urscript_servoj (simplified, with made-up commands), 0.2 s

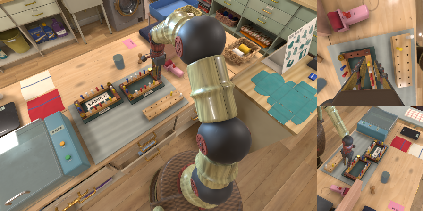R joints -3 21 28 78 1 52 78, 672 40 127, 1 1 -100, -97 -25 -1, 26. Torso joints 246. Camera 45 177 841, 49 -11 -86, -22 -97 0
servoj([-0.0581, 0.3707, 0.4822, 1.3567, 0.0095, 0.9144, 1.3681])
rq_move(204)
set_torso([0.246])

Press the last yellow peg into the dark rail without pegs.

servoj([-0.0127, 0.2533, 0.5293, 1.4888, 0.0062, 0.8617, 1.3247])
rq_move(203)
